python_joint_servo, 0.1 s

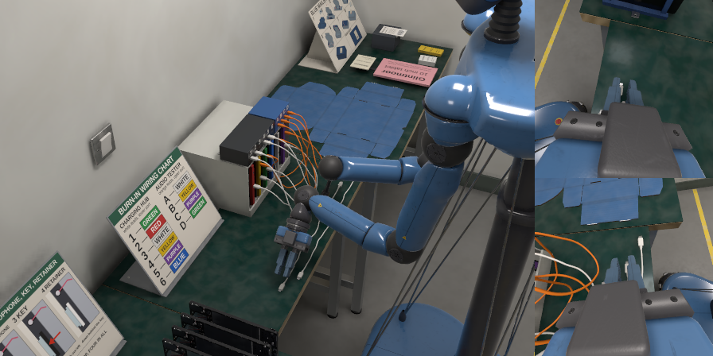R joints -28 6 91 -50 -112 98, 448 -199 65, 8 -76 -64, -99 -11 0, 16. L joints -14 3 94 -50 -105 93, 447 296 57, 0 76 -64, 100 0 0, 15. Torso joints 677. Base. Camera -48 1467 1395, 33 -71 -62, -91 -41 -1
right.servo_j([-0.489, 0.110, 1.592, -0.868, -1.946, 1.715])
right.gripper.move(0.016)
left.servo_j([-0.240, 0.055, 1.634, -0.876, -1.828, 1.631])
left.gripper.move(0.015)
torso.move(0.677)
base.move(0.000, 0.000, 0.000)

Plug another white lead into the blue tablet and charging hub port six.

right.servo_j([-0.486, 0.099, 1.559, -0.855, -1.903, 1.749])
right.gripper.move(0.020)
left.servo_j([-0.238, 0.047, 1.565, -0.862, -1.769, 1.686])
left.gripper.move(0.018)
